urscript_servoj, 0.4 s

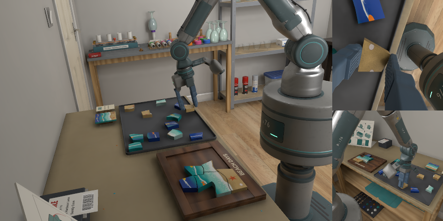R joints 21 32 115 -5 45 -101, 434 -172 45, -20 2 -98, -97 11 20, 42. Torso joints 90. Base. Camera 856 877 515, -25 -88 -40, -95 30 -8
servoj([0.3696, 0.5500, 2.0100, -0.0831, 0.7769, -1.7673])
rq_move(136)
set_torso([0.090])
set_base([0.000, 0.000, 0.0000])

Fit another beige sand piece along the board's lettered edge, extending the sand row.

servoj([0.2648, 0.4866, 2.0498, 0.0618, 0.8012, -1.3896])
rq_move(149)
set_base([0.000, 0.000, -0.0001])
